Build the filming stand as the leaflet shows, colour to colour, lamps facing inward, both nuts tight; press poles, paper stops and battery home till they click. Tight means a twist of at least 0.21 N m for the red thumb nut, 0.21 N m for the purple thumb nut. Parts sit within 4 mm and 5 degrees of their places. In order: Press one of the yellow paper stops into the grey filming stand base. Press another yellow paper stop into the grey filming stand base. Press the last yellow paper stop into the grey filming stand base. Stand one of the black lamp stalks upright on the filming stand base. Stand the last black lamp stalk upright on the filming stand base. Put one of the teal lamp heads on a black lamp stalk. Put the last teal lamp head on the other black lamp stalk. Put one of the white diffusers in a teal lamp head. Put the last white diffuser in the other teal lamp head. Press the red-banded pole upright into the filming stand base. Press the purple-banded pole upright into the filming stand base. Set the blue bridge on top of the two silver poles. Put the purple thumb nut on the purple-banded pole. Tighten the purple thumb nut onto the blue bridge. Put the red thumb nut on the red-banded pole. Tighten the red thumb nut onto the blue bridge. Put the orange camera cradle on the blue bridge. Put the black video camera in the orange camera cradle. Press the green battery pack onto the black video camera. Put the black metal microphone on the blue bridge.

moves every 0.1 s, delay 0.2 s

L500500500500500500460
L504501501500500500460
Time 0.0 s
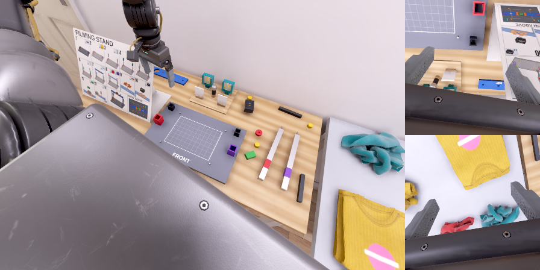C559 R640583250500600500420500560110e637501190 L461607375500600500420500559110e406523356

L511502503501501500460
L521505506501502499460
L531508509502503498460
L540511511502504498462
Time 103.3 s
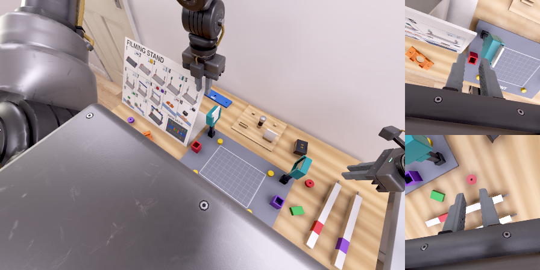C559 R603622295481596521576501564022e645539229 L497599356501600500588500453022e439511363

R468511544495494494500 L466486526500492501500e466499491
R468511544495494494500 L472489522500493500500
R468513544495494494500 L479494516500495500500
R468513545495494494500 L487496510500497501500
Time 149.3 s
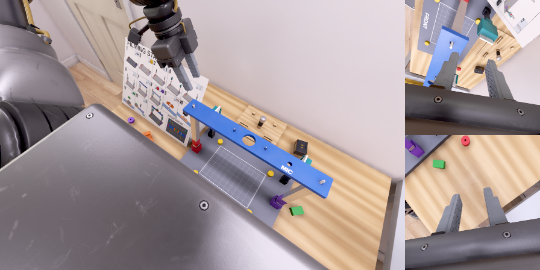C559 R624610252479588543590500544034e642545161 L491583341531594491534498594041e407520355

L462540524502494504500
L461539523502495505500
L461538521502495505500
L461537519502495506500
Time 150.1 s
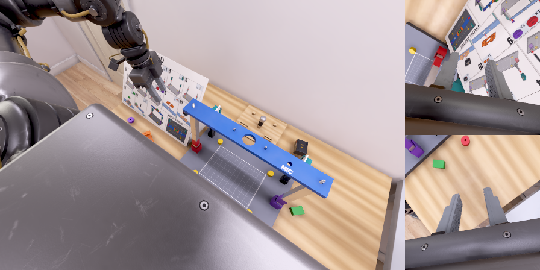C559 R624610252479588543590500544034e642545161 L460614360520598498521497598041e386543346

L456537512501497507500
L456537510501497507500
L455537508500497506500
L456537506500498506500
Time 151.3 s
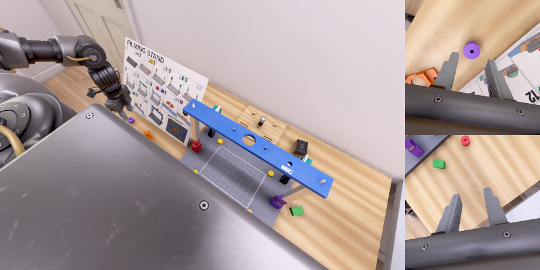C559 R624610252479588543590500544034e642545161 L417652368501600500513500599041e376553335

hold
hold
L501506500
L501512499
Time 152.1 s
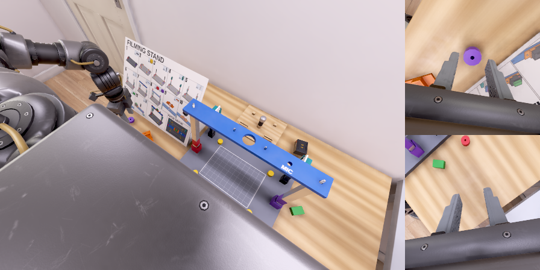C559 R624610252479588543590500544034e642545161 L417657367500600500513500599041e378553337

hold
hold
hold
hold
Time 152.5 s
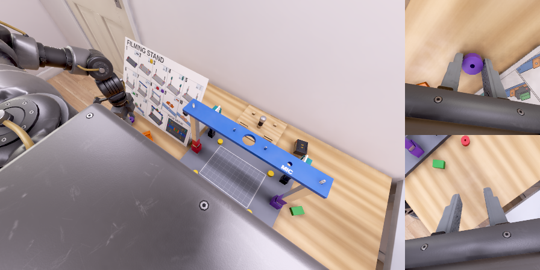C559 R624610252479588543590500544034e642545161 L417662368500600500512500599028e380553340

hold
hold
L500492500
L501483500
L505471501
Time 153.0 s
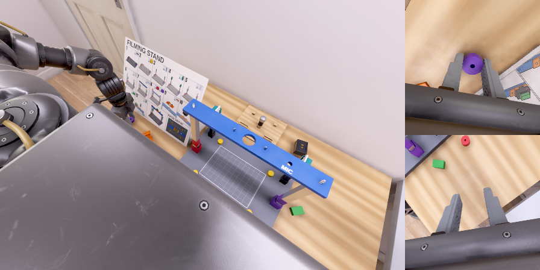C559 R624610252479588543590500544034e642545161 L417661368500600500513500599028e380553339

L510463501
L519455501
L528453500
L537453499
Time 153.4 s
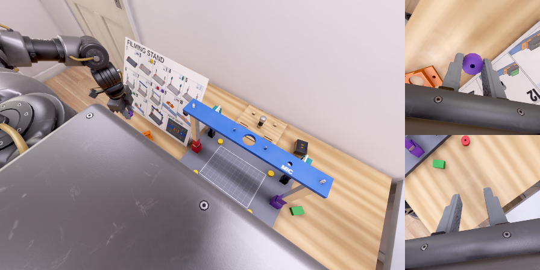C559 R624610252479588543590500544034e642545161 L420650368500600500512500599028e377553336

L540457498
L539465497
L534474497e520485520
L531478497e520480519
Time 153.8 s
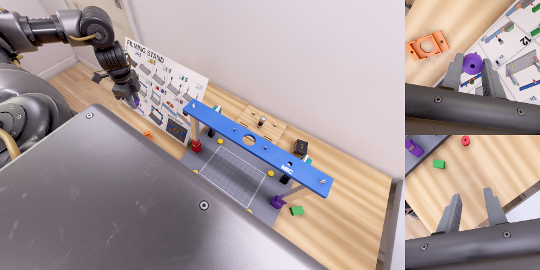C559 R624610252479588543590500544034e642545161 L434632367500600501512500599028e381549341

L535476496e524474521
L543472494
L550471492e541466526
L553471490e545464524
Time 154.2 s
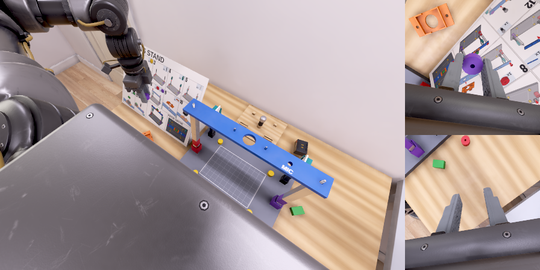C559 R624610252479588543590500544034e642545161 L451620365500600500512500599028e395539352

L553472488e549458519
L552473486e550459514
L551474484e550465511
L551476481e550470508
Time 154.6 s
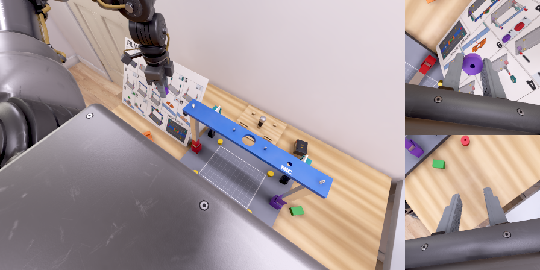C559 R624610252479588543590500544034e642545161 L472609361499600501512500599028e415523360

L551477478e551472505
L550477476e551473501
L549477473e550475497
L547479470e549477495
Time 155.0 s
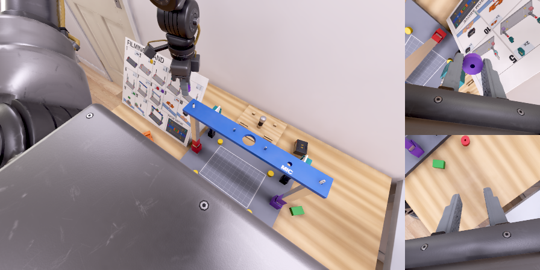C559 R624610252479588543590500544034e642545161 L490600354499600500512500599028e430514362

L546480466e549478492
L544480464e548479489
L542481462e546480485
L540481460e545481482
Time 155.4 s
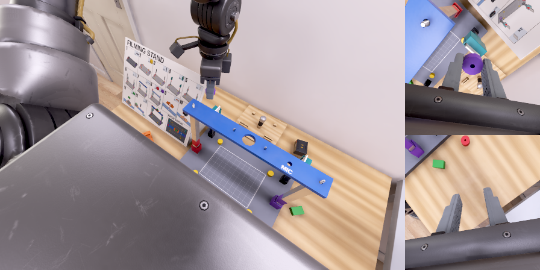C559 R624610252479588543590500544034e642545161 L511591339499600501512500599028e456502359

L538482457e544482480
L537483456e543483477
L536484455e542485475
L535485455e541486472
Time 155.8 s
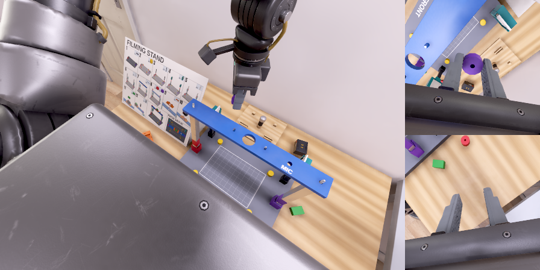C559 R624610252479588543590500544034e642545161 L525584324499600500512500599028e471496353

L535486453
L535487453e542495471
L535489453e541498470
L536492454e539498466
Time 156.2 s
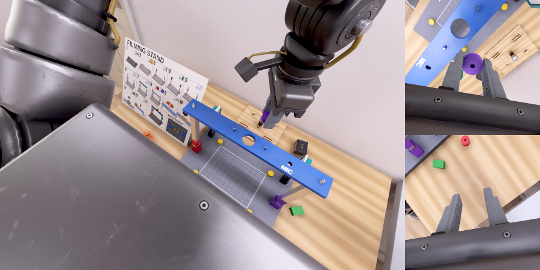C559 R624610252479588543590500544034e642545161 L541577303499600500512500599028e493489338

L537496455e539499462
L537501456e538502461
L532509462
L524518472
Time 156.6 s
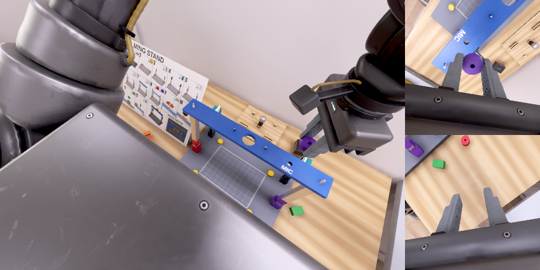C559 R624610252479588543590500544034e642545161 L554575287499600500512500599028e505489327

L515520483
L509517491
R499499501 L504510496
hold
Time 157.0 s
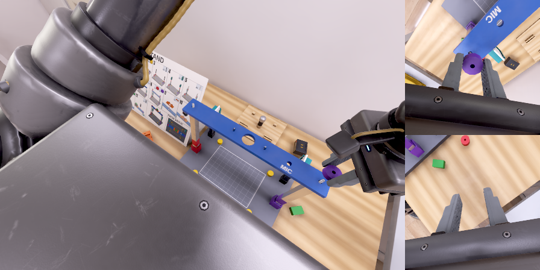C559 R624611252479588543590500544034e642545161 L563583276499600500512500599028e518494315

hold
hold
hold
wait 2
L499499501
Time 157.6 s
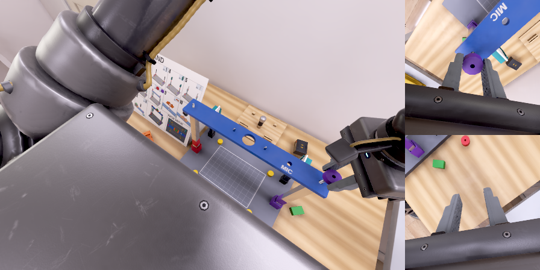C559 R624610252479588543590500544034e642545161 L564584275500600500512500599028e519495315

hold
hold
hold
L500501500
L500503500
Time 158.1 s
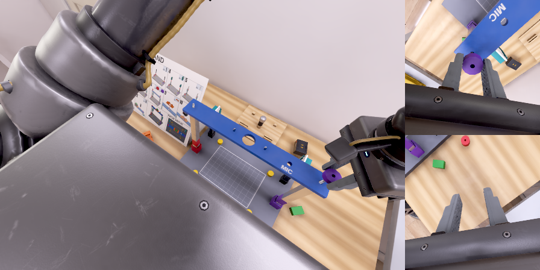C559 R624610252479588543590500544034e642545161 L564583276500600500512500599028e519495315

L500505500
L500506500
L500506500
L500506500
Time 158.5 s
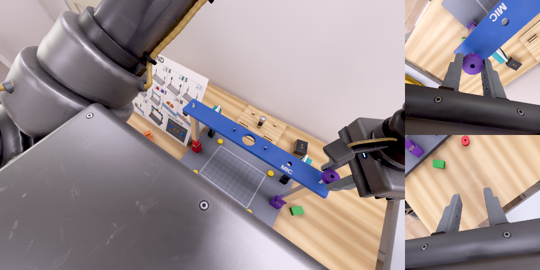C559 R624610252479588543590500544034e642545161 L564585276500600500512500599028e519496315

L500506500
L500506500
L499506500
L499506500
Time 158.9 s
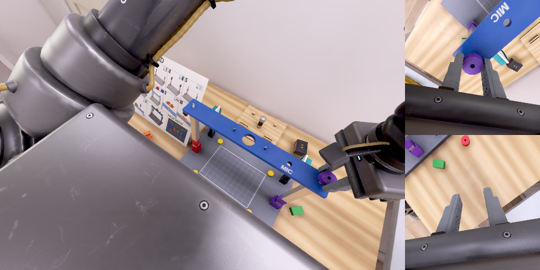C559 R624610252479588543590500544034e642545161 L564588276500600500512500599028e521498316

L499506500
hold
L499503500
hold
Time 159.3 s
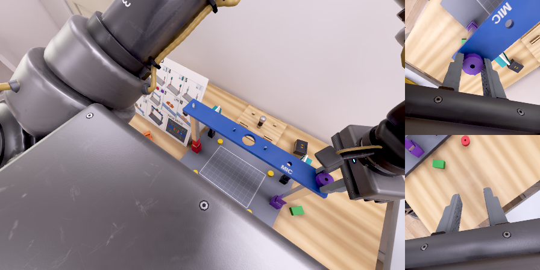C559 R624610252479588543590500544034e642545161 L564589276500600500512500599028e521499316

hold
L500500500
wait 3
L499501500500511500506
L499503500500525500500
L499503501500541500500
L499503501500551501500e498491493
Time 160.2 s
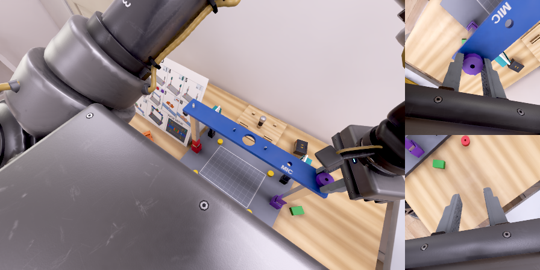C559 R624610252479588543590500544034e642545161 L564589276500600500517500599028e521499316

L500502500500558501500
L500502500500559500500
L499502500499559500500e496490491
L499502500499560501500
